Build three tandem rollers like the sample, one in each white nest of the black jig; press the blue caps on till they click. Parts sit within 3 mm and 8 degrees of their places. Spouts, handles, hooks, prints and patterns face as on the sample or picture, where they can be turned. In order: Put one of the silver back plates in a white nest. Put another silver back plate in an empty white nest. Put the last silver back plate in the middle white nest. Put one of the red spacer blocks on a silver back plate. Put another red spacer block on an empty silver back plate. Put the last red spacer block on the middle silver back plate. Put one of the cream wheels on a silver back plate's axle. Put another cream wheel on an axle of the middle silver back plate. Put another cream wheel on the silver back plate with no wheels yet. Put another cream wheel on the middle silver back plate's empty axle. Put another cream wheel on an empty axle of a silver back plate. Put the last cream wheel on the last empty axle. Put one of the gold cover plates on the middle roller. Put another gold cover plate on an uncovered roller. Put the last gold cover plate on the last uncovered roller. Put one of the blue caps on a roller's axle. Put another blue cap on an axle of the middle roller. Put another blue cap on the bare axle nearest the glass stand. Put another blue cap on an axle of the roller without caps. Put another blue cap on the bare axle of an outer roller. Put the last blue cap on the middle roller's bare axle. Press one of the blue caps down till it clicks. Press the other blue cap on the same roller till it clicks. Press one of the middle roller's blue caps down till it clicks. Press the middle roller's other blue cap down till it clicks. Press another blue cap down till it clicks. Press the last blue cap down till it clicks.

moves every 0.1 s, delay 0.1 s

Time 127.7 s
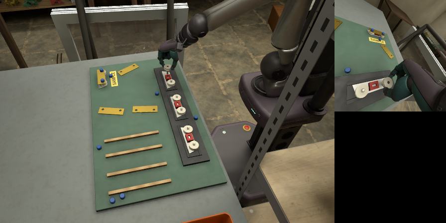C548 R502667461499600500411500546015t515525624i515566625m507545563r490542556l478542551e602567445

hold
R500500501
R500502501500500499500
R500503501
R500504501
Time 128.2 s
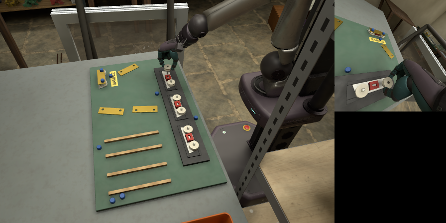C548 R502667461500600500411500546015t515525624i515566625m507545563r490542556l478542551e602567445

R500503500
R501504500
R501504500
R501505500
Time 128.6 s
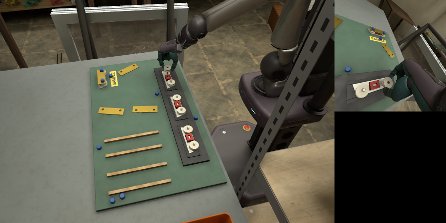C548 R502669461500600500411500546015t515525624i515566625m507545563r490542556l478542551e601567446

R501506500
R501507500
R501507500
R501508500
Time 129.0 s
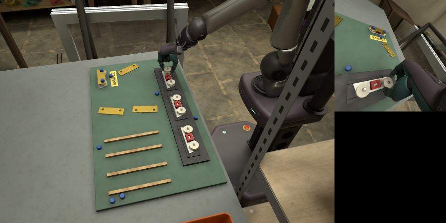C548 R502670461500600500411500546015t515525624i515566625m507545563r490542556l478542551e600567446

R501508501
R501508501
R500506501
hold
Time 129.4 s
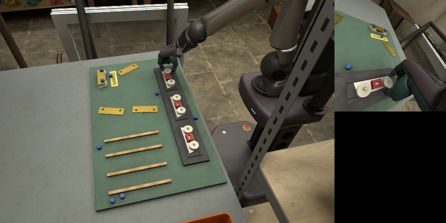C548 R502673461500600500411500546015t515525624i515566625m507545563r490542556l478542551e598567446

R500501500
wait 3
R501499500t501506499i501495499
R501498500t500499500i500499500
R501497500t500498500i500502500
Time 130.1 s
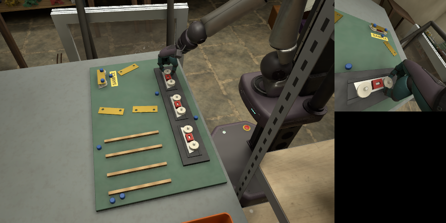C548 R502674461500600500411500546015t515525624i515567625m507545563r490542556l478542551e597567446

R501494501t500496500i500504500
R500490501t500495500i500506500m500499503r500499502l500499501
R500485501t500496500m500499506r500497503l501498505
R500482501t500498500r500499506l500498503
